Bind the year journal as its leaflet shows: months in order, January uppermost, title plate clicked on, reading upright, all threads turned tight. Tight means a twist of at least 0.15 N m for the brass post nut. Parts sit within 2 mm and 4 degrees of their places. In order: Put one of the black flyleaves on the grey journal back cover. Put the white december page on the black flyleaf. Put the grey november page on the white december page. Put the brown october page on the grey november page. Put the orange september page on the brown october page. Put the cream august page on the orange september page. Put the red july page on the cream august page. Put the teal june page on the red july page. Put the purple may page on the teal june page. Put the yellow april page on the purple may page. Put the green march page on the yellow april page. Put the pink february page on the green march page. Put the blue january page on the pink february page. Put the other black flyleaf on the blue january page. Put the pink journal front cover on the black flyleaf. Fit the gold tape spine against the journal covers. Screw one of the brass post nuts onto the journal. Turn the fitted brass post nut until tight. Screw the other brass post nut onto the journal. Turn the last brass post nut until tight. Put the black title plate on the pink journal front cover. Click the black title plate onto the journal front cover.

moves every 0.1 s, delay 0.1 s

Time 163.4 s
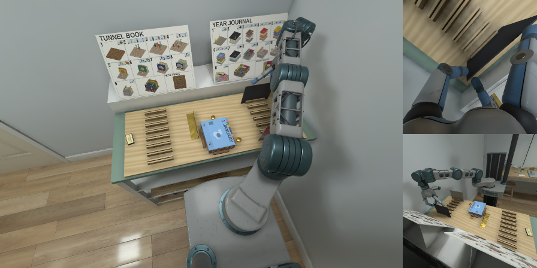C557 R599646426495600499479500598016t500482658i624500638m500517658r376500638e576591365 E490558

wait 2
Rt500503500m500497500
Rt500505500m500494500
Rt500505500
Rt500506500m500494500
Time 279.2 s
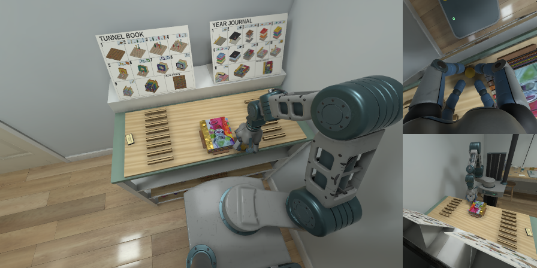C557 R552671344500600499446501584038t500471658i528500657m500528657r472500658e566552299 E490558

hold
R500504500501500499500
R499507499
R499508499
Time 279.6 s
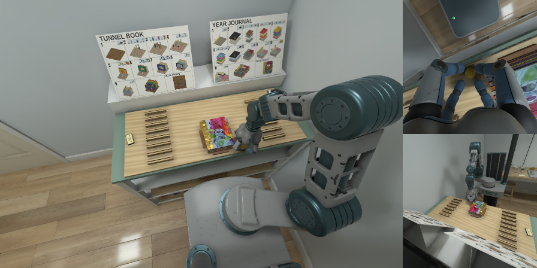C557 R552672344501600500446500584038t500471658i528500657m500528657r472500658e566552300 E490558

R500506499
R500504500
R500502500
hold
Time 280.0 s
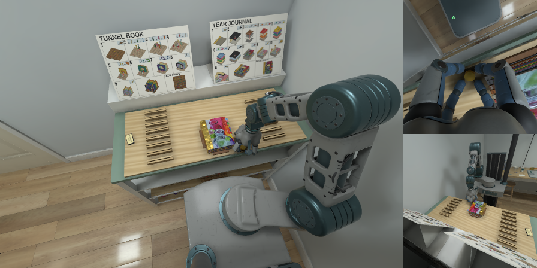C557 R552674344501600500446500584038t500471658i528500657m500528657r472500658e565553301 E490558

Ri501500500m500501500
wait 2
Rt500506500i496500500m500496500r505500500
hold
Rr505500500
Rt500506499i495500500m500495500r506500499
Rt500506500i496500500m500495500r507500499
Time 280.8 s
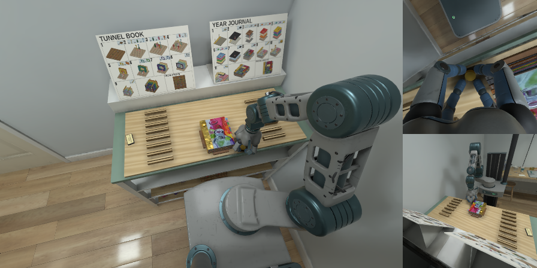C557 R552674344501600500446500584029t500477658i525500657m500525657r474500658e565553301 E490558

Ri496500500
Rt500499500i495500500m500495500r506500500
Rt500499500i498500500m500500499r505500500
Rt500502499m500498499r501500499
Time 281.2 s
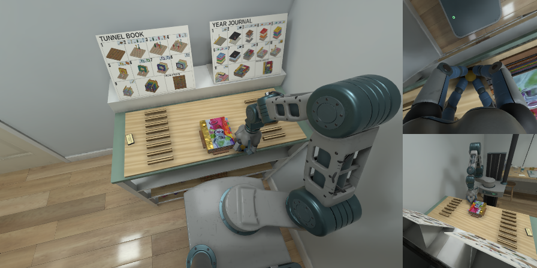C557 R552674344501600500446500584023t500480658i521500658m500522658r480500658e565553301 E490558

Rt500507498i494500497m500494497r506500497
Rt500509496i489500495m500488495r510500494
Rt500509496i487500494m500486494r513500494
R500495499500495500500r512500494
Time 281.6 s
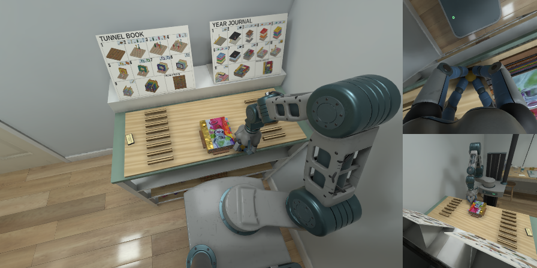C557 R552674344501600500446500584020t500482657i521500657m500521657r481500657e565553301 E490558

R499485499500487500500r511500495
R496474499500475500500
R492467498500464499500
R487466497500456499500
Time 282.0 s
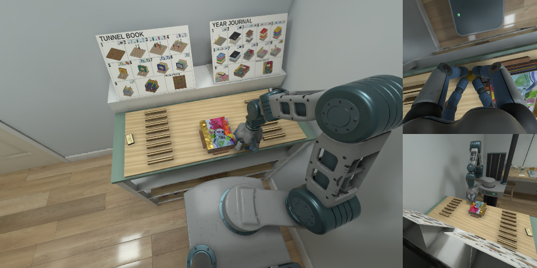C557 R550664343501600501421500561020t500482657i520500657m500521657r482500657e567548295 E490558

R482470496499452500500
R478476496499450500500
R476482496499449500500e499498494
R474486497500448500500
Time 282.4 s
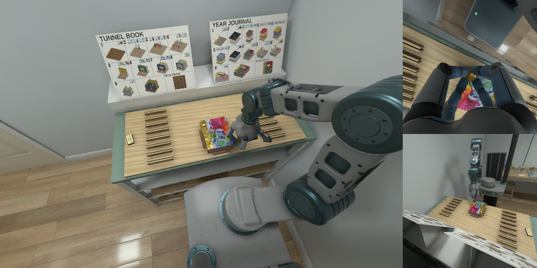C557 R541653342500600501400500492020t500482657i520500657m500521657r482500657e568545290 E490558

R472488498500448500500
R471491500500449499500
R470494501499449499500i488501494r510501495
R469496502499449500500
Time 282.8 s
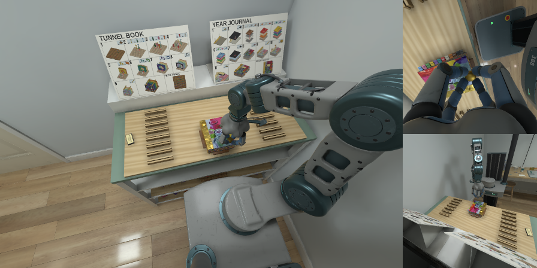C557 R529649342501600501434501425020t500482657i520500657m500521657r482500657e566545293 E490558

R469498504499449500500
R469501505500450500500i488501495r510501496
R471502505500452500500i488501495r510501496e483504514
R476503504500456500500i488501495r510501496
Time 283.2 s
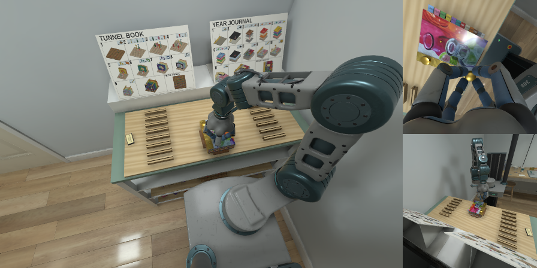C557 R516649343501600500503500400020t500482657i520500657m500521657r481500657e560546301 E490558

R483505502500462501500i488502494r510502495
R488506502500471501500i488502494m500486493r510502495
R494506501500479500500i488502494r510502495
R497504500500487500500i488502494r510502495
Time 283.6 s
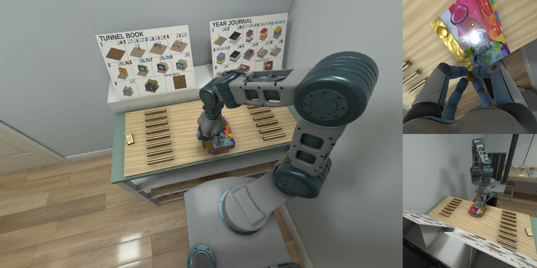C557 R510651344501600500547500412020t500482657i520500657m500521657r481500657e556546305 E490558

R499501501500494500500i488502494r510502495
R500500501i488502494r510502495
Ri488502495r510502496
Ri488502495r510502496
Ri488502495r510502496
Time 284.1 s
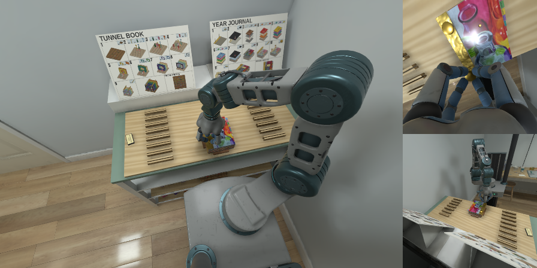C557 R510652345501600500552500414020t500482657i520500657m500521657r481500657e555546305 E490558

Ri488502494r510502495
R500504500i488502494r510502495
R500511501500500501500i488502494r510502495
R500515501i488502494r510502495
R501513500i488502494r510502495
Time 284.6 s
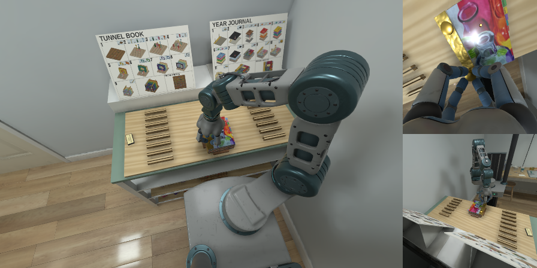C557 R510656345500600500552500414020t500482657i520500657m500521657r481500657e554547307 E490558

R501509500i488502494r510502495
R500507500i488502494r510502495
R500506500i488502494r510502495
R500504500i488502494r510502495
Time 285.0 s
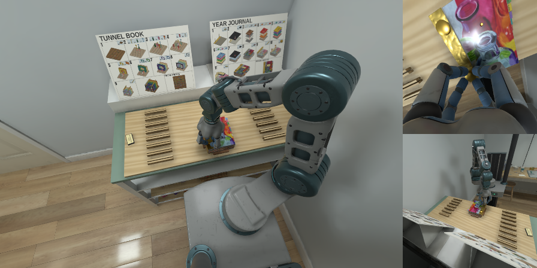C557 R510659345500600500552500414020t500482657i520500657m500521657r481500657e552548308 E490558

R500503500i488502495r510503496
R500503500i488503495r510503496
R500503500i488503495r510503496
Ri488503494r510503495
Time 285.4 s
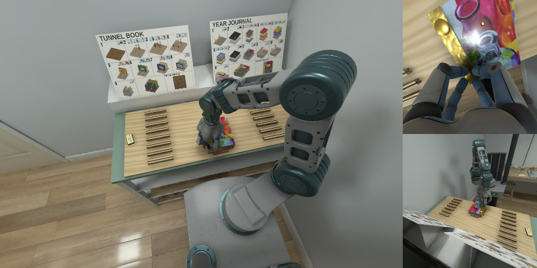C557 R510661345500600500552500414020t500482657i520500657m500521657r481500657e552548309 E490558

Ri488503494r510503495
Ri488503494r510503495
Rt500507497i489503494r510503495
Ri489503494r510503495
R501500499500501500500i489503494r510503495
R501500499500515500500i489503495r510503496
R501500499500538500500i489503495r510503496
R501500499500553500500i489503495m500486493r510503496e501503495
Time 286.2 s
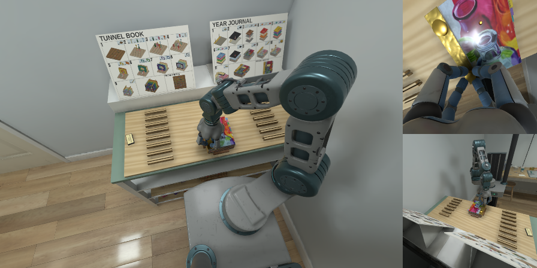C557 R510661345500600500537500407020t500482657i520500657m500520657r481500657e552548309 E490558

R500500499500558500500i489503495r510503495
R500500499500559500500i489503495r510503496
R500500499499559500500i489503495m500485493r510503495
R500500499499559501500i489503495m500486494r510503496e500504496
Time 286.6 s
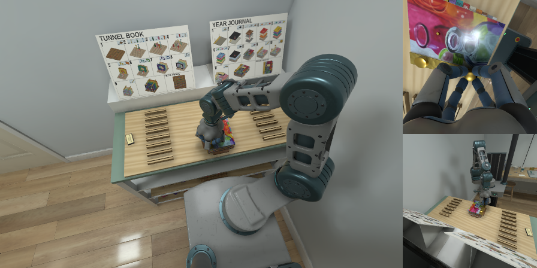C557 R510661345500600501454500411020t500481657i520500657m500520657r481500657e552549307 E490558

R500500499500559500500i489503495r510503495
R500500499500559500500i489503495r510503495
R499500500499559500500i489503495r510503495
R499500500499559501500i489503495r510503495
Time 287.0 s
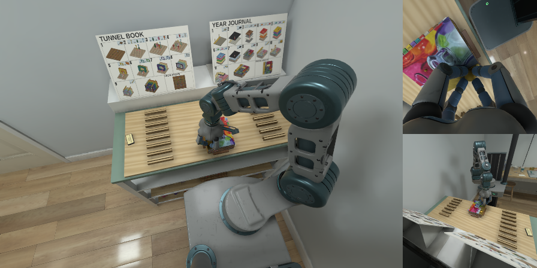C557 R511661344500600500402500479019t500481657i520500657m500520657r481500657e552551306 E490558

R499500500500559501500i489503495m499486493r510503495
R499500500500559500500i489503495r510503495
R499500500500559500500t500508496i489503495m499486493r510503495e500499503
R499500501500559501500i489503495m499486493r510503495
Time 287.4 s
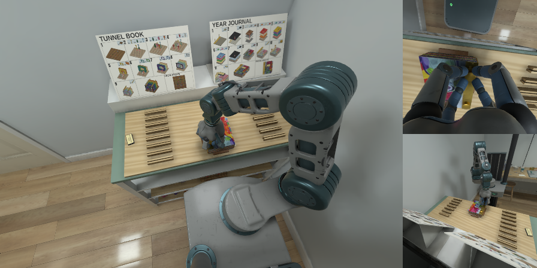C557 R511661345500600500421500562019t500481657i520500657m500520657r481500657e552551306 E490558

R499500501500559501500i490503495m499486493r510503495
R499500501500559501500i490503495m499486493r510503496
R499500501499559501500i490503495m499487493r510503495
R500500501500559501500i490503495m499487493r510503495
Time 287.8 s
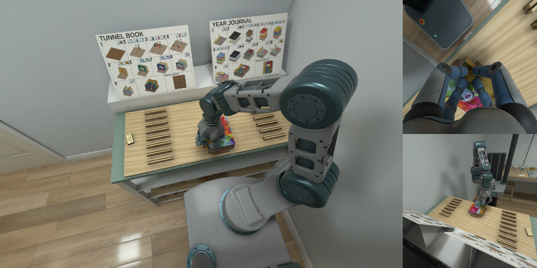C557 R510661344500600500497500600019t500481657i520500657m500520657r481500657e552551306 E490558

R500500501500559500500i490503495m499487493r510503495e500498502
R500500501500559500500i490503496m499487494r510503496
R500500501500559500500i490503495m499486493r510503496
R500499501500559500500i490503496m499487494r510503496
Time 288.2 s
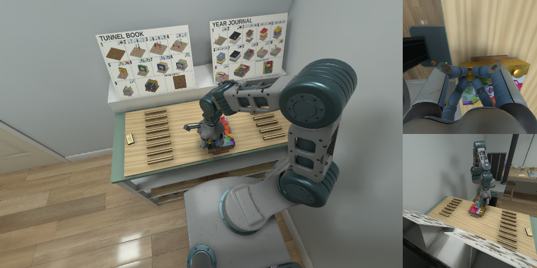C557 R510661344500600500575500566019t500481657i520500657m500520657r481500657e552551306 E490558

R500500501500559500500i490503496m499486494r510503496
R500500501500559500500i490503495m499486493r510503495
R501500501500559501500i490503495m499486493r510503495
R501500500500546501500i490503495m499486493r510503495
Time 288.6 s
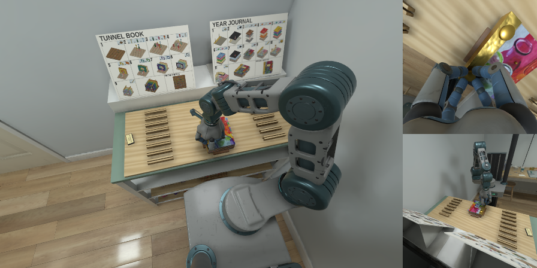C557 R510661345500600500599500485020t500481657i520500657m500520657r481500657e552551305 E490558

R501500500500523500500i490503495m499486493r510503495
Rt500509496i490503495m499486493r510503495
Ri490503496m499486494r510503496
Ri490503496m499486493r510503496
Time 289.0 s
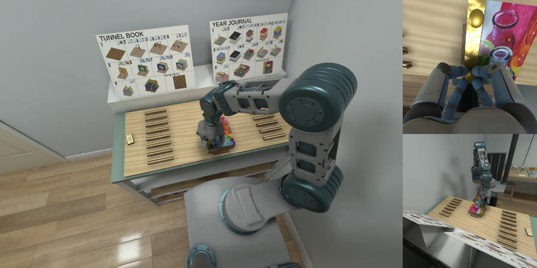C557 R510661345499600500589501455019t500481657i520500657m500520657r481500657e552551305 E490558

Rt500504498i495501498m499493497r505501498
R500500500500498500500t500499500i500500499m500500499r500500499
R500500500500485500500t500498500i502500500m500502500r498500500
R500500500500463500500t500496500i504500500m500504500r496500500
R500500500501447500500
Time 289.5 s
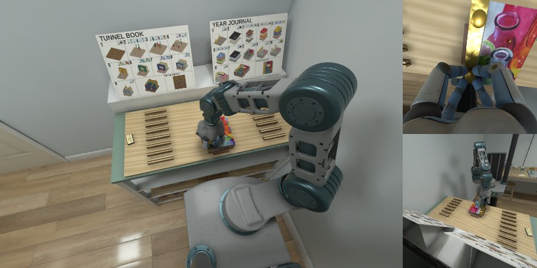C557 R510661345499600500595501470023t500479657i522500657m500522657r479500657e552551306 E490558

R500500500501441500500i502500500m500502500
R500500500500440500500t500498500r498500500
R500500500500441499500
R500500500500441499500i501500500m500501500
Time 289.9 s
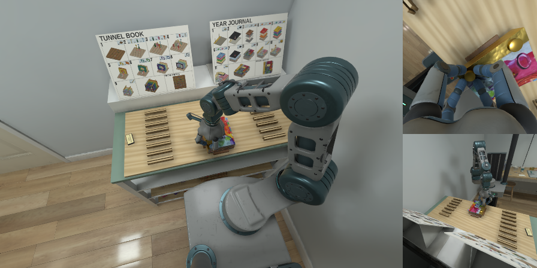C557 R510661345499600500585501553029t500476657i524500657m500524657r476500657e552549307 E490558

R500500500500441500500t500499500
R500500500500441500500e500500500
R500500500500441500500
R500499500501441500500
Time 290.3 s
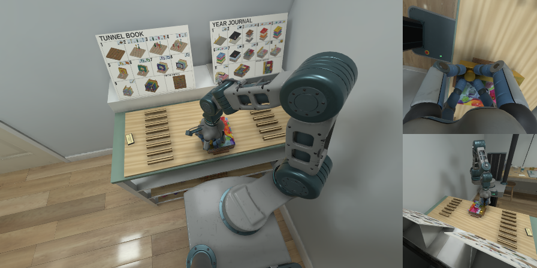C557 R510661344500600500513500599031t500475657i525500657m500525657r475500657e552549308 E490558

R500500501501441500500
R500500500500441500500
R500500499500441499500
R500500500500441499500
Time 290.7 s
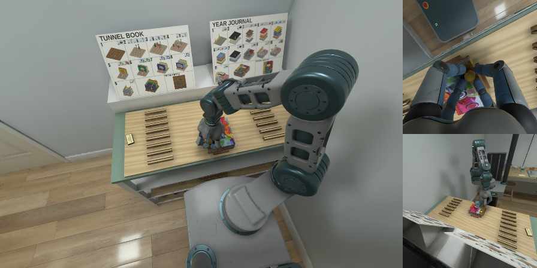C557 R511661345499600500432499573031t500475657i525500657m500525657r475500657e552548309 E490558

R500500500500441500500
R500500500500441500500
R500500500501441500500e499501499
R499500500501441500500
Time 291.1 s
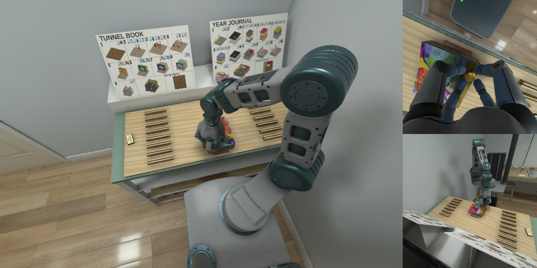C557 R510661344499600500400499494031t500475657i525500657m500525657r475500657e552547310 E490558

R500500500501442500500
R500500501500441500500
R500500500500441499500
R500500499501441500500
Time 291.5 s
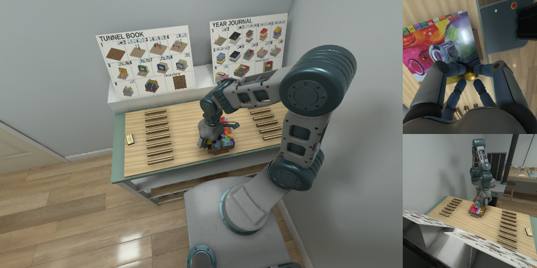C557 R510661345499600500441499419031t500475657i525500657m500525657r475500657e551547311 E490558

R500500500501441500500
R500500500501441500500
R500500500500441500500e501501499
R500500500500454500500
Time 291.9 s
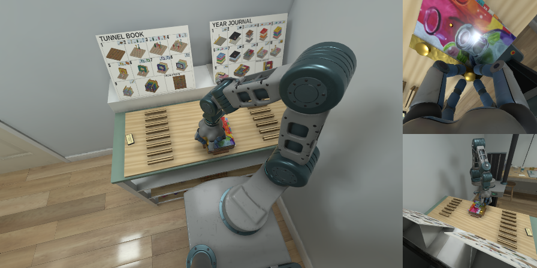C557 R510661344499600500524500403031t500475657i525500657m500525657r475500657e551546311 E490558

R501500500500478500500
hold
R500500500500500500500
hold
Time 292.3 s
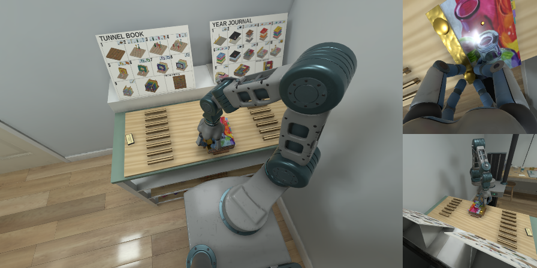C557 R510661345499600500553500415031t500475657i525500657m500525657r475500657e551546311 E490558

Rt500505500i496500500m500496500r505500500
R500499500501502499500
R500499500501515499500t500505500
R500500500500537500500t500505500i496500500m500496500r505500500
R500500500500553500500t500501500i496500500m500496500r501500500
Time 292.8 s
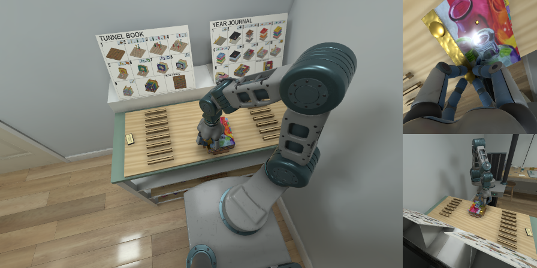C557 R510661345500600501529501404023t500480658i521500657m500522657r479500658e551546311 E490558

R500500500500558500500t500501499i499500499m500499499r502500499
R500500500500559500500t500504497i495500497m500495497r507500496
R500500500500559500500t500508496i491500495m500491495r512500494
R500500500500559500500i488500495m500488495r513500494e501503497
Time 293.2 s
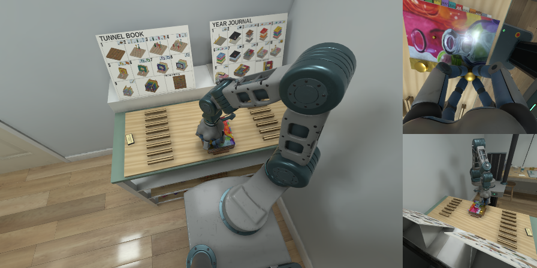C557 R510661345500600500446501416021t500481657i520500657m500521657r480500657e551546311 E490558

R500500500500559501500t500508497i489500495m500489495
R500499500500559501500t500507497
R499499500500559500500
R499499500500559500500
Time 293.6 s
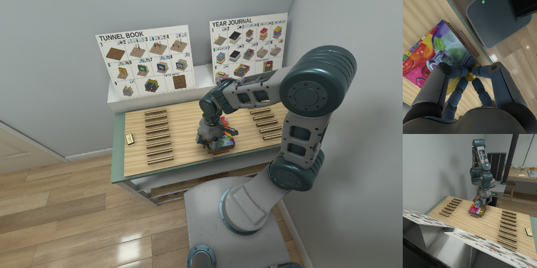C557 R511661344501600500401501488020t500481657i520500657m500520657r481500657e551547310 E490558

R500499500500559501500
R500499500500559501500e501503496
R499499500500559500500
R500499500500559500500
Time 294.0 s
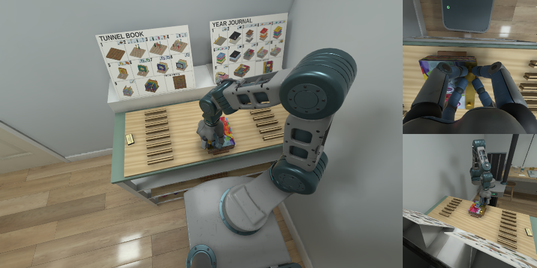C557 R510661345500600500428500569020t500481657i520500657m500520657r481500657e551548309 E490558

R500500500500558500500
R500499500500558501500
R500499500501559501500
R500499501500559500500e501504495
